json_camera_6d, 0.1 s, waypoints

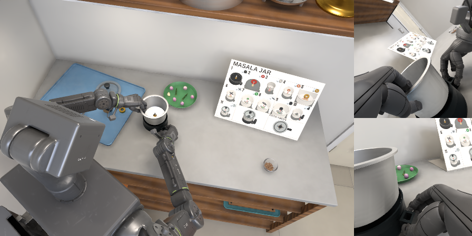R -60 57 1226, -45 -9 89, 80 -48 36, 16, tips 12 23 104, 20 52 106, 5 52 105, -8 36 47, -18 35 43. L -160 -34 1180, 34 42 84, -90 41 16, 0, tips 12 -32 105, 20 -43 106, 5 -45 105, -8 -36 47, -18 -35 43. Base. Camera 1082, 5 -55 -83
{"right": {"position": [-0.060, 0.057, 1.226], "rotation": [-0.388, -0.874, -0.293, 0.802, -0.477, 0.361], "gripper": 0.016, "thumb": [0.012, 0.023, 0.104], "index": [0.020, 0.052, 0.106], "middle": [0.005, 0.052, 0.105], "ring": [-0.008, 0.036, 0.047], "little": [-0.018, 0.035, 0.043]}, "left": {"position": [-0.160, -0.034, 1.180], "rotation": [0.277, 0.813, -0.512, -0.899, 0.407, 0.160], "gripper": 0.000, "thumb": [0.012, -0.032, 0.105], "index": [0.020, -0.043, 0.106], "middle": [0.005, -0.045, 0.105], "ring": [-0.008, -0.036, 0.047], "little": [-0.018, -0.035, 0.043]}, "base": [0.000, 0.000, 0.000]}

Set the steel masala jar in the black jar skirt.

{"right": {"position": [-0.061, 0.057, 1.226], "rotation": [-0.394, -0.870, -0.297, 0.797, -0.484, 0.361], "gripper": 0.002, "thumb": [0.014, 0.041, 0.098], "index": [0.019, 0.043, 0.103], "middle": [0.004, 0.043, 0.101], "ring": [-0.008, 0.037, 0.047], "little": [-0.018, 0.034, 0.044]}, "left": {"position": [-0.161, -0.025, 1.196], "rotation": [0.277, 0.813, -0.512, -0.898, 0.408, 0.162], "gripper": 0.000, "thumb": [0.016, -0.046, 0.100], "index": [0.018, -0.037, 0.103], "middle": [0.004, -0.039, 0.102], "ring": [-0.008, -0.036, 0.047], "little": [-0.018, -0.034, 0.043]}, "base": [0.000, 0.000, 0.000]}
